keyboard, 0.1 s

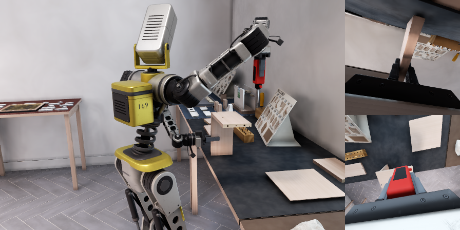R 381 177 1368, 0 100 1, 14 1 -99, 42. L 216 534 1536, 100 -1 9, -9 2 100, 16. Base. Camera 1432, -1 25 97, 100 3 0

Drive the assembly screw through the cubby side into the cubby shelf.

R> x10 L> d1 r3 k3 x16
